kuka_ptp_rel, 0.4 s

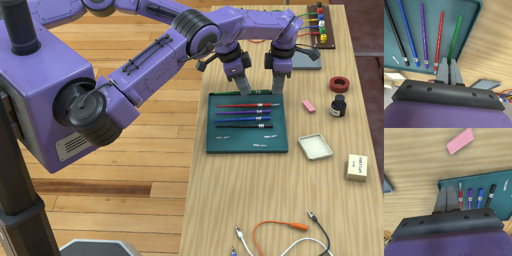R joints 116 4 5 52 19 -79 -116, 645 -245 45, -6 5 -100, -66 -75 0, 6. L joints 106 -22 52 46 -35 -63 33, 576 -183 47, 24 -21 -95, 66 75 0, 8. Torso joints 711. Camera -335 -1138 1074, 45 60 -66, 77 -64 -6

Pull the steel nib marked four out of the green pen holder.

R: PTP_REL {A1 -2.18, A2 0.52, A3 0.25, A4 -4.20, A5 0.55, A6 -2.57, A7 0.35}
R: GRIP(0.4)
L: PTP_REL {A1 0.07, A2 0.06, A3 -0.01, A4 0.14, A5 -0.02, A6 0.07, A7 0.02}
L: GRIP(0.0)
